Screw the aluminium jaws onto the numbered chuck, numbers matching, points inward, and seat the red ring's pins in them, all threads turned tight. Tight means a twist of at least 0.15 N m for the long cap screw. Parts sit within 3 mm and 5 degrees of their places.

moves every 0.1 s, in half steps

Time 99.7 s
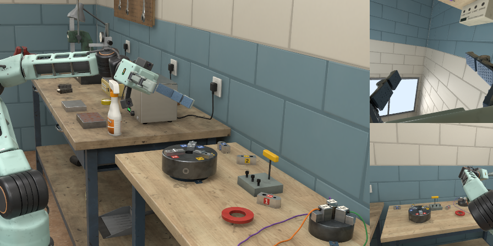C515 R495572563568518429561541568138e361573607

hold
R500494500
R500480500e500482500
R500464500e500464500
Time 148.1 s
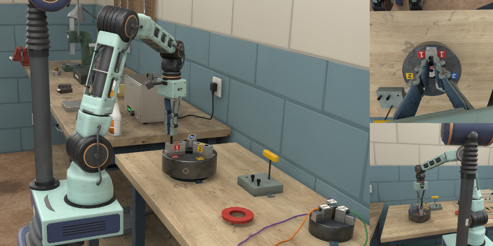C515 R491629690502600500440501580012e454532614

R500510500
R500512500
R500512500
R500512500
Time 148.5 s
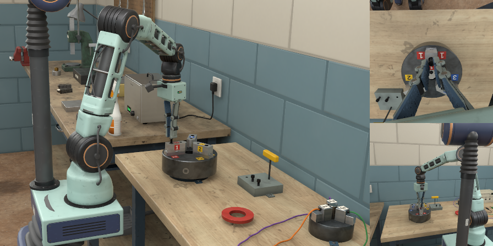C515 R491632690502600500440501580012e455532614

R500512500
R500510500
R500510500
R500510500
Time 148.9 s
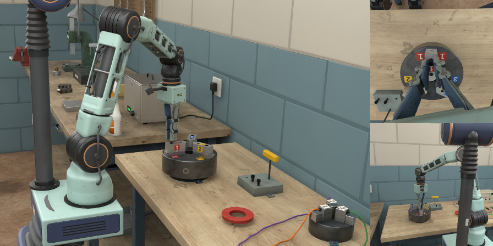C515 R491634689502600500440501580012e456533615

R500512500
R500512500
R500510500
hold
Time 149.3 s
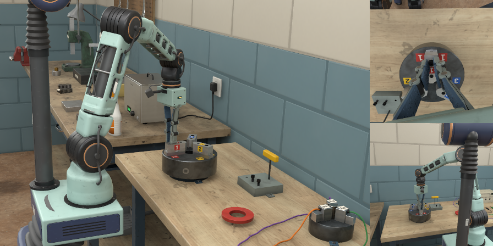C515 R491636689502600500440501580012e456533615

hold
R500502500500548500500
R501502501500594500500
R501502501500610500500
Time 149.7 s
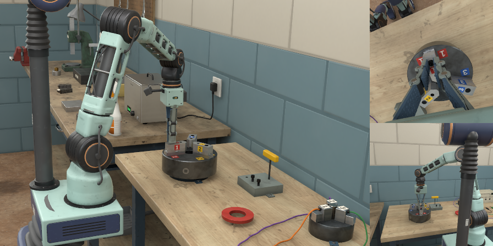C515 R491636690502600500481501598012e456533616

R500502500500612500500
R500502500500612500500
R500502500500614500500
R500502500500614500500
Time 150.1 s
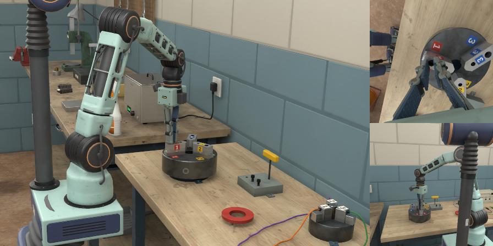C515 R491636690501600499561500579012e455533617

R500502500500612500500
R500502500500612500500
R500502500500612500500
R500502500500612500500
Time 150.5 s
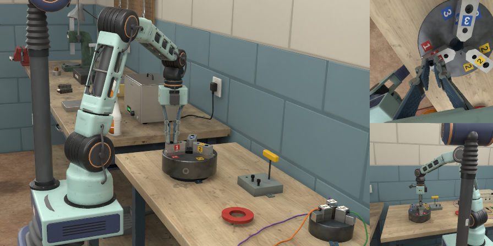C515 R491636690499600499600501506012e454533618

R500502500500612500500
R500502500500612500500
R500502500500612500500
R500502500500612500500
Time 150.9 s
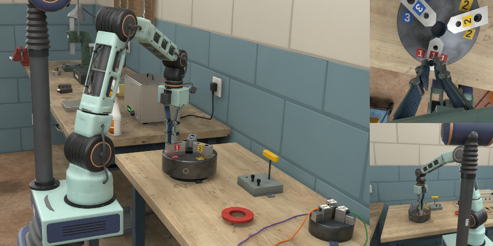C515 R491636690499600501570501429012e453533619

R497502500500610500500
R497502500500612500500
R497502500500612500500
R499502501500610500500
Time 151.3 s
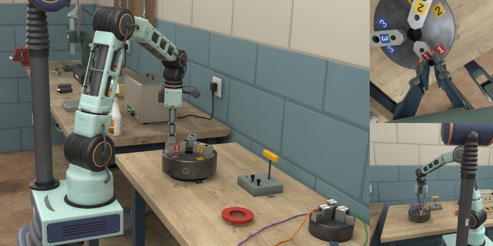C515 R491636689499600502493502400012e451532619

R499502501500610500500
R499502501500610500500
R499500501500610500500
R499500501500612500500
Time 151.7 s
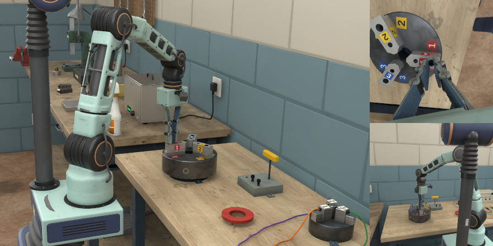C515 R491636689501600502421502439012e449532619

R499500501501612499500
R499500501501610499500
R499500501500604500500
R499500501500566500500
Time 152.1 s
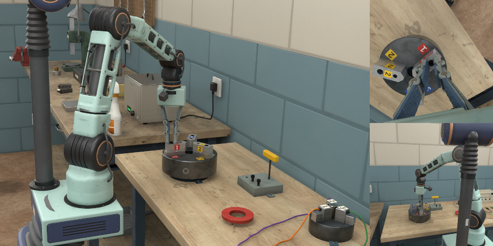C515 R491636689502600501401502512012e448532620

R499498501500524500510
R499498501501502501508
hold
R501500499500500500500
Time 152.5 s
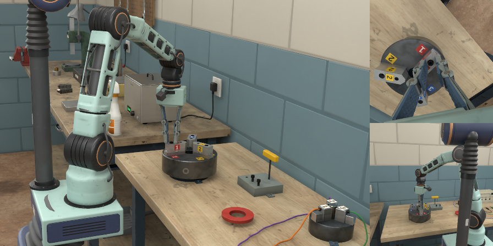C515 R491636689501600501401501516020e448532620

hold
hold
R506470497500494500500
R517444495500486500500
R545452484500462500500
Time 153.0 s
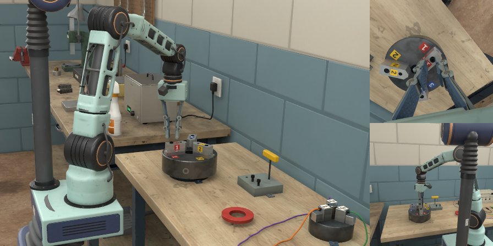C515 R493630689502600502401501511020e447532618

R573478474497436500508
R591502466497424500500
R594516466500420500500
R592520468500420500500
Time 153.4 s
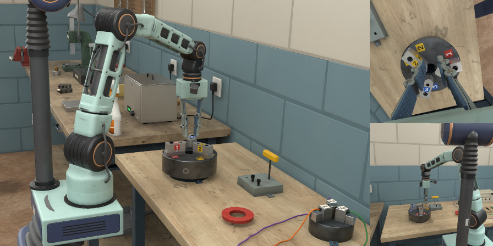C515 R511629682501600501409501459028e454533620

R592520468499420499500
R591520466499420499500e544518519
R591520466499420499500
R591520469500420500500
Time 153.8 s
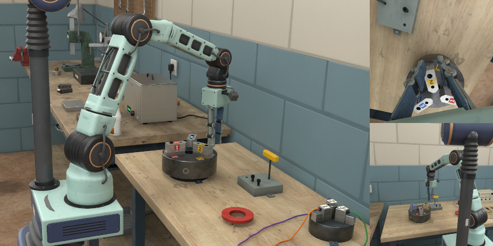C515 R531633675501600501448501414028e464537623

R591520466500420500500
R591520466500420500500
R589522467499420499500
R584538470501426499500
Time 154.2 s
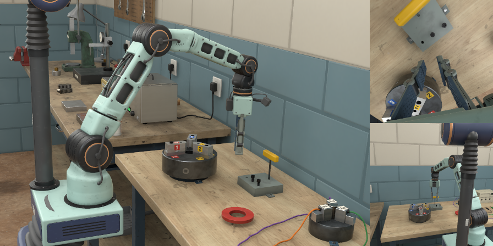C515 R551638668500600500507500400028e479544624

R569552475501438499500
R545556484499462499500
R519552494499482499500
R504532499
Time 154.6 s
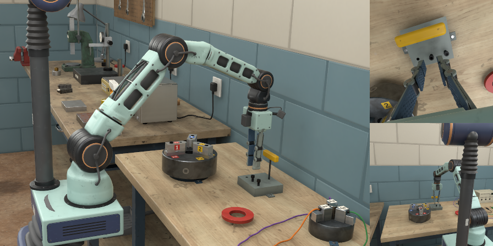C515 R562649664499600500538500407028e489551625

hold
hold
hold
R499516501501500499500
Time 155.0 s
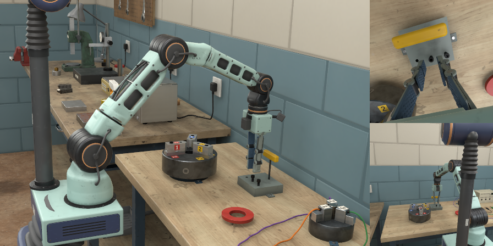C515 R562651664500600500538500407028e489552625

R499530501
R500528500
R500520500
hold
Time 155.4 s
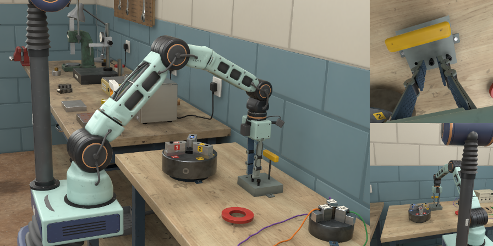C515 R562656664500600501538500407028e490553625

R500502500
hold
R500500500501500499472
hold
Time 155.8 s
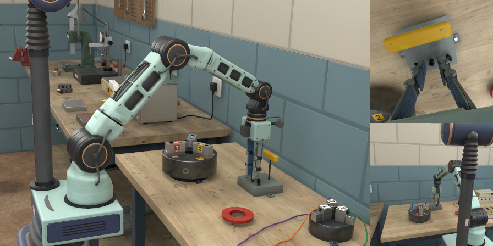C515 R562656664501600501538501407025e490552625

hold
hold
hold
hold
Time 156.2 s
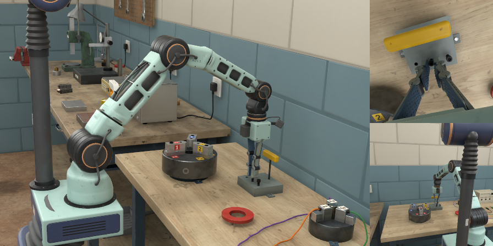C515 R562656664501600501538501407012e490552625

hold
hold
R500488500
R500472500
R500458500
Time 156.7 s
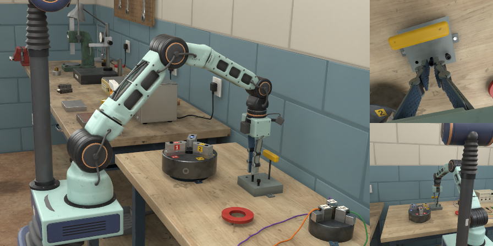C515 R562652664501600501538501407012e489551624

R499452501500498500500
R494442505500484500500
R485438508499464501500
R474450513499440501500
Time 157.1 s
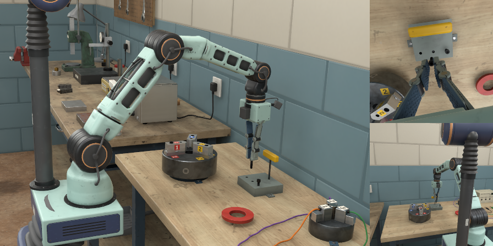C515 R559640666501600501555500417012e486548622

R464468519499418501500
R461478522500410500500
R461480522500408500500
R459480521500406500500
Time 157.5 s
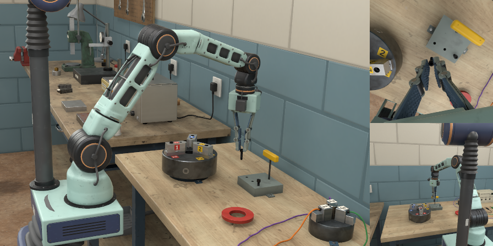C515 R550635670501600501596499471012e482545619

R459480521499408501500
R459480521500408503500
R462482521500408503500
R461480522500406500500
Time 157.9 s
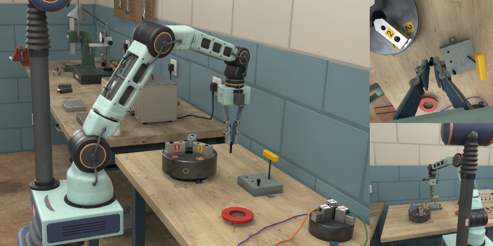C515 R542630675500600500591500541012e479542617

R461480522500408500500
R459480521501408501500
R461480522500408503500
R461480519500408500500
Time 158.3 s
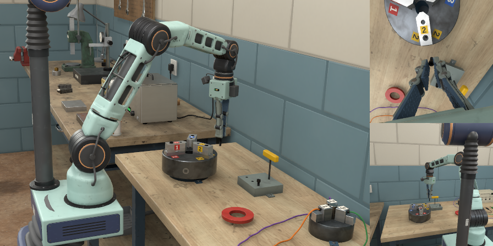C515 R533626680500600500543500590012e476540615

R461482522500408500500
R459482521501408501500
R462486521500410503500
R469506517499430501500
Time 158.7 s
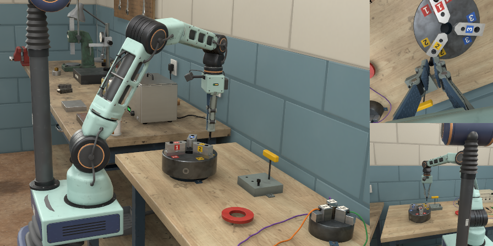C515 R524623684500600500476500597012e474539614

R480524513500450500500
R491520505501474501500
hold
R500500500
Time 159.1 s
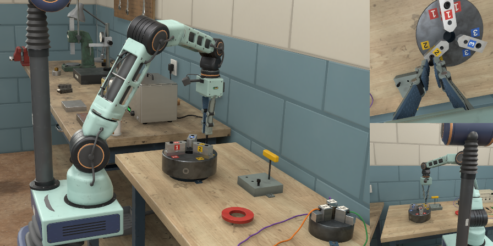C515 R522626685499600500461500592012e475539614

hold
hold
R500506500500500497500
R499510501499500496500
R499510501499500496500
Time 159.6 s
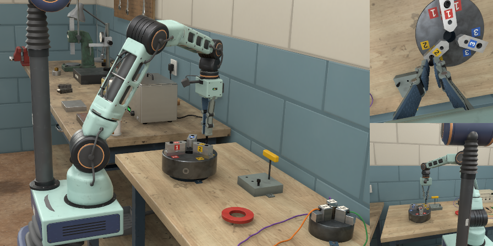C515 R522627685501600499461501592012e475539614

R500510503
R500510500499500499500
R500512500
R500512500
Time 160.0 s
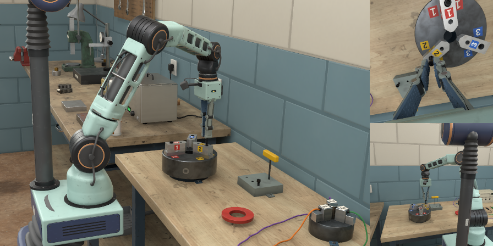C515 R522629686502600499461502592012e475539614

R500512500
R500512500
R500510500
R500510500
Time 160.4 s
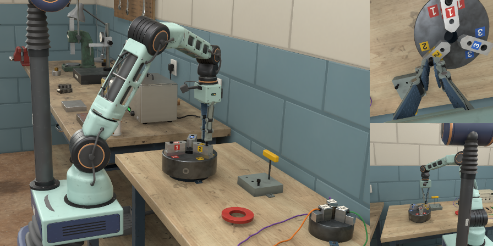C515 R522632686502600499461502592012e475540615

R500512500
R500512500
R500510500
R500510500
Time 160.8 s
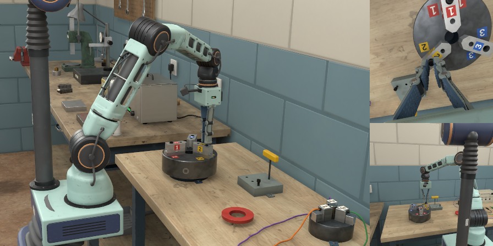C515 R522634686502600499461502592012e476540615

R500512500
R500510500
R499506501
R499504501
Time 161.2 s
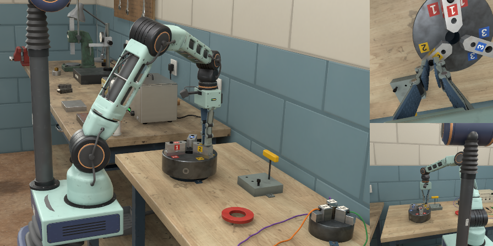C515 R522636686502600499461502592012e477540615

hold
hold
R499504501500546500500
R500504503500594500500
R500504503500610500500
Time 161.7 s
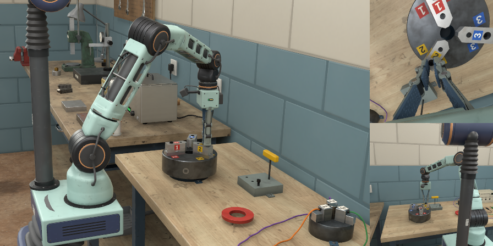C515 R522636686502600498494502600012e476540617

R499504501500612500500
R499504501500612500500
R499504501500614500500
R500504503500612500500
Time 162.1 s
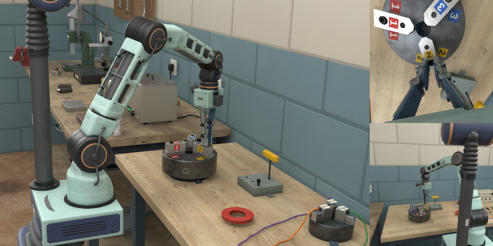C515 R522636685500600498570502571012e473540620

R500504503500614500500
R500504503500612500500
R500504503500612500500
R500504503500612500500
